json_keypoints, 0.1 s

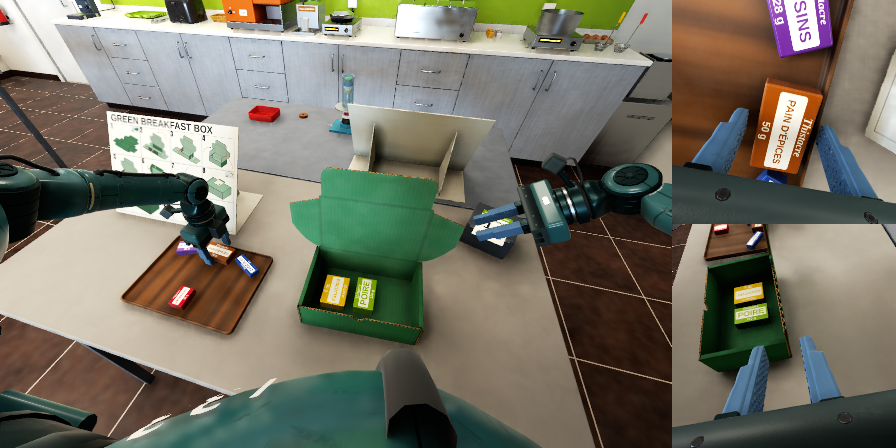R 535 -183 217, 4 80 -60, 100 -1 5, 30. L 508 427 25, 1 1 -100, 99 -14 0, 64. Base. Head 12 45. Camera 109 17 602, 69 15 -71, 21 -98 0
{"right": {"points": [530.8, -278.5, 289.5, 510.2, -182.5, 216.1, 560.3, -182.9, 218.6]}, "left": {"points": [506.8, 426.1, 145.3, 548.9, 421.0, 25.5, 466.2, 433.1, 25.1]}, "base": [0.0, 0.0, 0.000], "head": [0.211, 0.786]}

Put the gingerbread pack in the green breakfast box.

{"right": {"points": [530.8, -278.8, 289.3, 510.2, -182.8, 215.9, 560.4, -183.3, 218.3]}, "left": {"points": [506.7, 426.1, 145.4, 546.2, 421.4, 25.6, 468.5, 432.7, 25.3]}, "base": [-0.2, 0.1, 0.000], "head": [0.208, 0.784]}
